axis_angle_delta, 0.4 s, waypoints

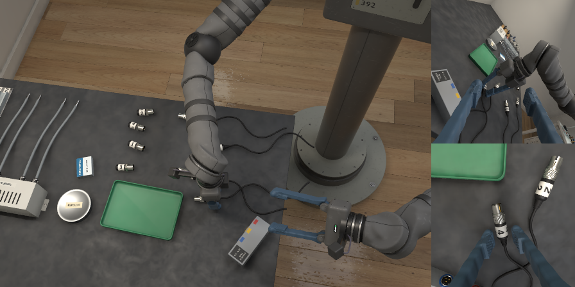R 620 -285 16, -1 0 -100, -93 -37 0, 30. L 650 -103 186, 5 -97 -26, -70 -21 68, 74. Camera 956 -63 1167, -38 -22 -90, -37 93 -7

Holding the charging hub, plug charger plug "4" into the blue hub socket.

right position: 0.0 0.0 -0.1; rotation: -0.22 -0.97 -0.12 0.2; gripper: 0.0
left position: 0.0 0.0 0.0; gripper: 4.0
